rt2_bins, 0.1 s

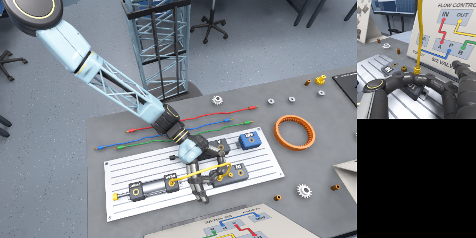R 780 -83 65, 86 39 -34, 41 -91 0, 0, tips 0 -15 158, 30 95 176, 0 3 154, -30 94 176. Base. Camera 906 -273 781, -48 18 -86, 37 93 -2

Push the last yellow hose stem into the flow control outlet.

0 128 128 126 128 128 128 255 128 128 128 128 128 128 128 128 128 128 128 128 128 128 128
